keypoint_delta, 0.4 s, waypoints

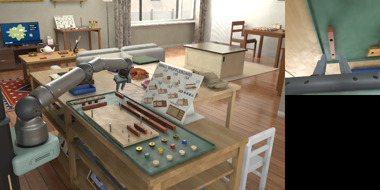R -159 622 1867, -24 90 36, -83 0 -56, 29. Base. Camera 693, 0 34 94, 100 0 0

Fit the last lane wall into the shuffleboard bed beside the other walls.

R501546499499499501499499500 B500500500
